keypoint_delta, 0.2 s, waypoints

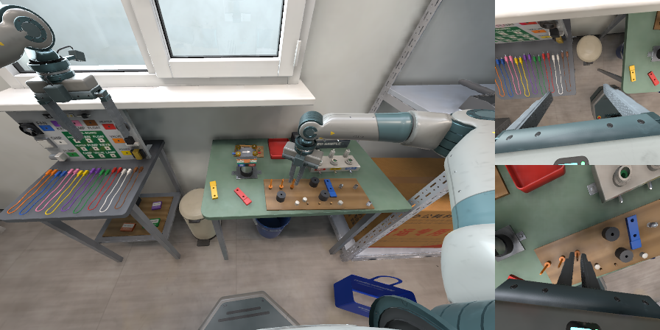R 194 531 440, 0 100 0, 87 0 -49, 16. L -460 299 437, 0 100 0, 99 0 12, 128. Base. Camera 592, 0 71 71, 100 0 0

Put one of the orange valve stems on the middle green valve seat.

R500500500514500492486500507 L501500500499500500499500500 B499500500
